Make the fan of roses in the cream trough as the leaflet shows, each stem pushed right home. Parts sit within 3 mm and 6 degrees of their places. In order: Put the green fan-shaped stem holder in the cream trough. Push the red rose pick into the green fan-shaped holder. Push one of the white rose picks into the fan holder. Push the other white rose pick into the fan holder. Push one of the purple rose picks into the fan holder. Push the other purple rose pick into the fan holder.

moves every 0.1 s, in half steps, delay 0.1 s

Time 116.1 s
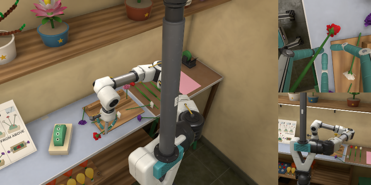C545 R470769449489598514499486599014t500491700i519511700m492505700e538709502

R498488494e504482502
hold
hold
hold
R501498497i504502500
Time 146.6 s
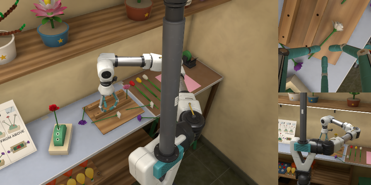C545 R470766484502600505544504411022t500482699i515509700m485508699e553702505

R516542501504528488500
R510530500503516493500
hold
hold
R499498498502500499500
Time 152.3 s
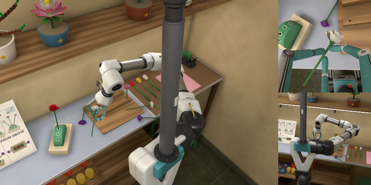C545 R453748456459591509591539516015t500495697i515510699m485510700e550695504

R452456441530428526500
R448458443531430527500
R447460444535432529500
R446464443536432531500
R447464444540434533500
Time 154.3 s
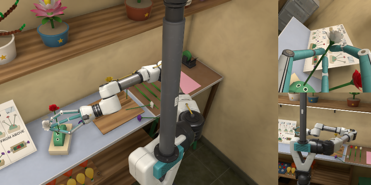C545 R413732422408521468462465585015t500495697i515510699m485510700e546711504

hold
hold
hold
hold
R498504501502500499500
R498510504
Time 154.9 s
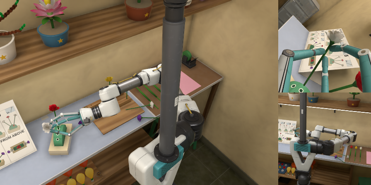C545 R411734422408517466462457582015t500495697i515510699m485510700e547715504

R498516508
R500518507
R500520507
R499518506
R499518506e510516500
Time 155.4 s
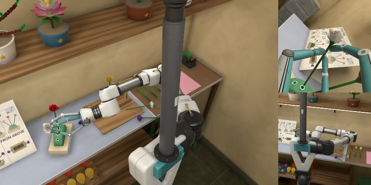C545 R411737424408518466461457582015t500495697i515510699m485510700e548716504

R499514506e510518500
R499510503e509516499
hold
hold
hold
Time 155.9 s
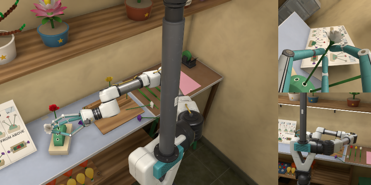C545 R411740425408518466461457582015t500495697i515510699m485510700e549719503

hold
hold
R500502500
R500506500
R499510503
R499510503
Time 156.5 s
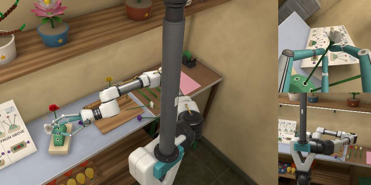C545 R411741426408518466461457582015t500495697i515510699m485510700e549720503

R501512504
R501512504
R501512504
R498510504
R498510504e509516499
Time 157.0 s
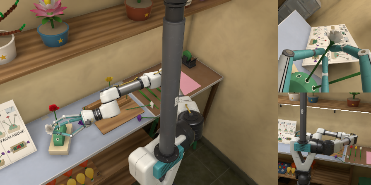C545 R411744427408518466461457582015t500495697i515510699m485510700e550721503

R499510503
R499512503
R499510503
R500508500
hold
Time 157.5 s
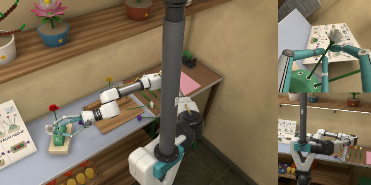C545 R411746428408518466461457582015t500495697i516510699m485510700e551724503

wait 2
R499500498
hold
Rt500502500i500499500m500499500
Rt500499500i500499500m500501500
R501498497i501500500m499500500
Rt500498500i502501500m498501500
Rt500498500m497501500
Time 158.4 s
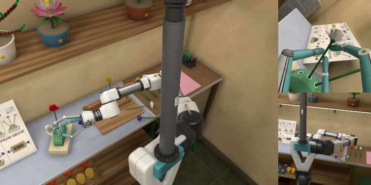C545 R411747429408518466461457582018t500493698i518511700m485511700e551724503

R501498497
R512494504t500494501m500499500
R535490515t500493501i498499500m502498500
R557482533493508490500t500494501i497498500m502498500
R574476554481518472500t500496501i497498500
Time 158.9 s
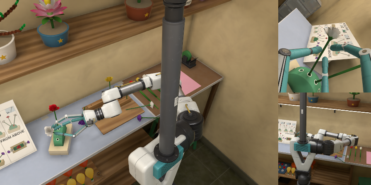C545 R416746432408519467462458582023t500485699i517510700m485510700e557722504

R578474567466528455500m500499500
R576472574458538446500i499499500
R571474575455544446500e568414499
R569476571454548447500e564432497
R568478570454552451500e553444492
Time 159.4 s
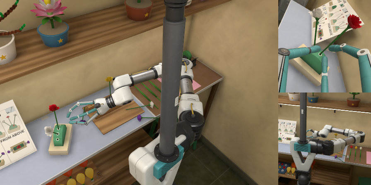C545 R431742448411543482478495597022t500483699i515509700m485509700e572704505

R567480568455556453500
R568484567456558458500
R571488563455562460500
R572492562458564464500
R574494561457566466500e536474489
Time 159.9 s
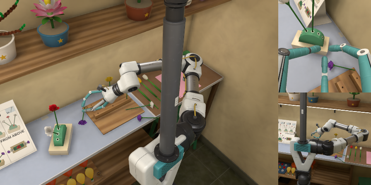C545 R447741464424565499523528593022t500483699i515509700m485509700e581697504

R575498560459568470500
R578502556462572473500
R579504555464574476500
R580506552465574478500
R581508551466576482500
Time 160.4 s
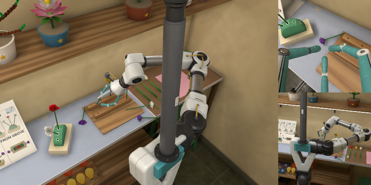C545 R464743478442580513570541558022t500483699i515509700m485509700e588693502

R583512550467578484500e540494487
R583516550471580486500e542496488
R585520548472580488500e539500485
R586524547475582488500e542506488
R588528546476582490500e541510486
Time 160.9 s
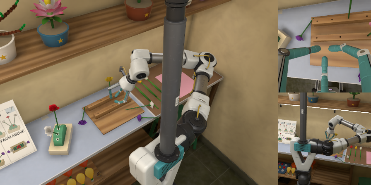C545 R483748489460589522591541501022t500483699i515509700m485509700e596692499

R591532544477582492500e549512483
R592538541478582493500e551520482
R595544539481584494500e555524481
R595552539482584495500e556530478
R594556537485582496500e559528476
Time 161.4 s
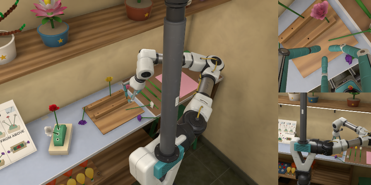C545 R504757499479594526576532443022t500483699i515509700m485509700e606696496

R590558535488578496500
R582556531491572497500
R571554529493564497500
R556552524496552498500
R539548521499542498500
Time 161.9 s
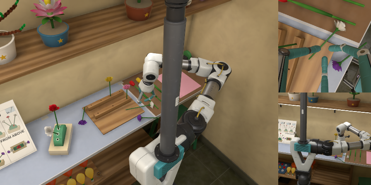C545 R521769506493596526539526412022t500483699i515509700m485509700e615701492

R524538513501528497500
hold
R503508501
hold
hold
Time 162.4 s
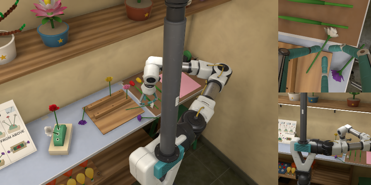C545 R525774508498597526528526407022t500483699i515509700m485509700e615702491

hold
R498504508485502496500
R495514518472504491500
R494528526463506489500
R494538523464504491500
R499542516477502494500
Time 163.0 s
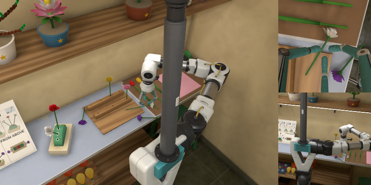C545 R525777510502599514527513405022t500483699i515509700m485509700e612703494

R500540507
R501534502
R501528497
R501518497
Re502496499
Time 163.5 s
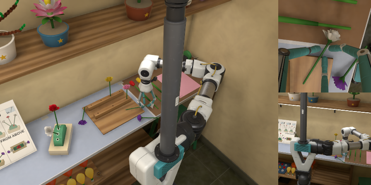C545 R525785512505600503526502404022t500483699i515509700m485509700e609705495

hold
hold
hold
hold
Rt500507498
hold
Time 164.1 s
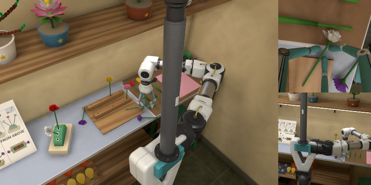C545 R525787512504600504526502404022t500483699i515509700m485509700e609704495

Rt500507499
Rt500505499
Rt500505499
Rt500506499
Rt500506499
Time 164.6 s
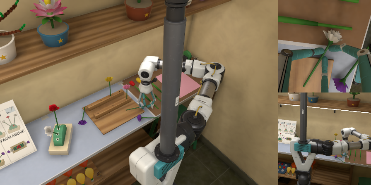C545 R525786512504600504526502404016t500493697i515509700m485509700e609704495

Rt500504499
Ri500498500m500498500
hold
Rm501497499
Ri500497499
hold
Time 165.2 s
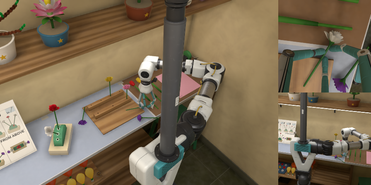C545 R525786512504600504526502404015t500495697i515510700m485510700e609704495

hold
R501480497
R501464497
R499452498
R499452496
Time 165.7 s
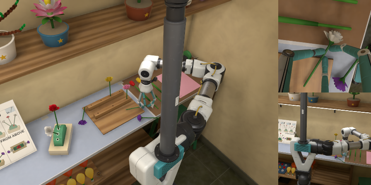C545 R525784512504600504526502404015t500495697i515510699m485510700e609704495

R499456496
R501464497
R499474498
hold
hold
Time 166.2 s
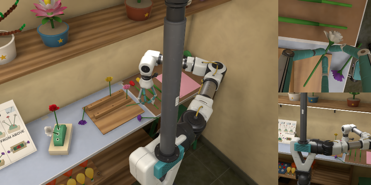C545 R525776512504600504526502404015t500495697i515510699m485510700e609702495

hold
hold
R475482485501484504500
R448464475502464510500
R419446461505444518500
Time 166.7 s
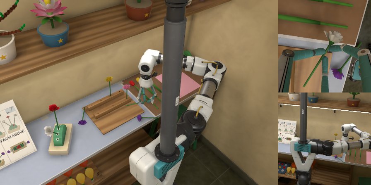C545 R523775511503600504531503405015t500495697i515510699m485510700e609702495

R404438452507432524500
R396434448509426528500e475480510
R395434444511424526500e469482512
R396436441514422527500e474484511
R396440441515422529500
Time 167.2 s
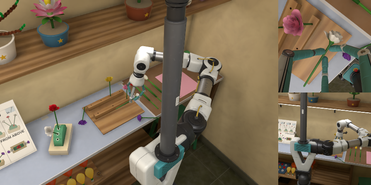C545 R501762502484598507571516431015t500495697i515510699m485510700e602698498

R396442441519424531500
R396444441520424532500
R393446440522426536500
R392450443523428537500
R390452447526430538500e472504509
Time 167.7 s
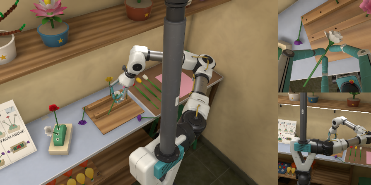C545 R475749489456590503589544487015t500495697i515510699m485510700e593697501

R387454449528432541500
R383458454531436544500
R381462458534440549500
R380462467536446553500
R380460471540450555500
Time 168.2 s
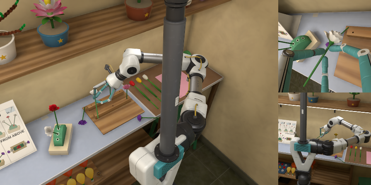C545 R452741480433574497570564532015t500495697i515510699m485510700e586698503

R380460478545458559500e467536508
R380464486548466562500e466536507
R387470491547474565500
R393478494548482566500
R408490491546486566500
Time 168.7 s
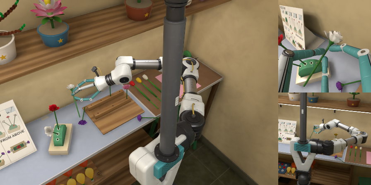C545 R423731478408538495524566571015t500495697i515510699m485510700e575707505

R423498480541488562500
R444510468534488557500
R462518459530488547500
R476528458522490536500e488626472
R487530460517494525500e494606470
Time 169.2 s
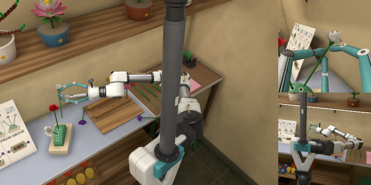C545 R411731472400505492495551586015t500495697i515510699m485510700e569726503

R493524473e497572478
Re502536489
hold
hold
hold
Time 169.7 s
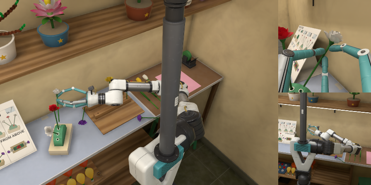C545 R409734468401497490490546588015t500495697i515510699m485510700e567740499

R500504493
R499510488500498500500
R498516487
R500518486
R500518486502500499500e503520491
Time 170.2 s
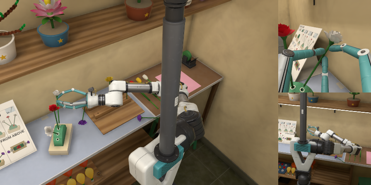C545 R409736467401497489489546588015t500495697i515510699m485510700e567741499

R501516487e503522491
R501516487
R499514488
hold
R500502493
